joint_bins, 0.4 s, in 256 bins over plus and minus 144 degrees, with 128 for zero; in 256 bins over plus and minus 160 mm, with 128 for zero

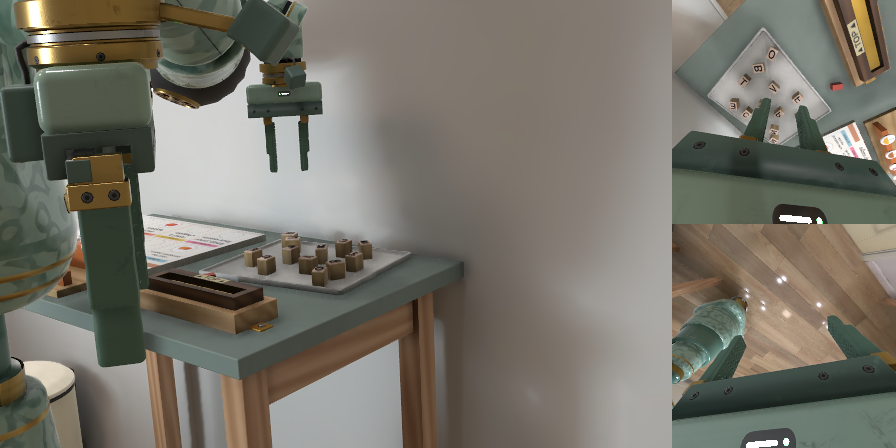R joints 72 21 78 92 56 140 18, 247 -652 246, 0 0 -100, 0 -100 0, 110. L joints 71 37 -73 101 114 -119 1, 454 167 188, -1 -1 -100, -99 17 0, 35. Torso joints 441. Base. Camera 277 -1081 373, 19 96 -22, 98 -20 -6

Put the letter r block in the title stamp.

128 128 128 128 128 128 128 255 119 128 137 118 119 130 73 82 128 128 128 128
